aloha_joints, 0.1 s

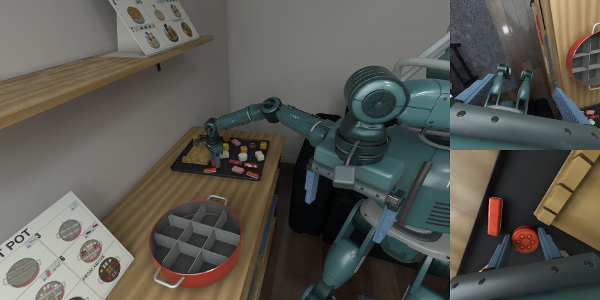R joints 63 103 -99 50 -62 68 -44, 137 -787 20, 0 -1 -100, -25 -97 1, 47. L joints 143 -4 -114 61 -32 98 -123, 413 -52 402, 0 0 -100, 0 -100 0, 110. Torso joints 318. Base. Camera 751 61 725, -54 -67 -52, -75 65 -6
[2.496, -0.071, -1.993, 1.057, -0.559, 1.703, -2.154, 1.00, 1.100, 1.789, -1.724, 0.870, -1.075, 1.181, -0.773, 0.42, 0.318, 0.000, 0.000, 0.000]

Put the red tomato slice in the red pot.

[2.496, -0.071, -1.993, 1.057, -0.559, 1.703, -2.154, 1.00, 1.099, 1.793, -1.715, 0.874, -1.081, 1.186, -0.770, 0.41, 0.318, 0.000, 0.000, 0.000]
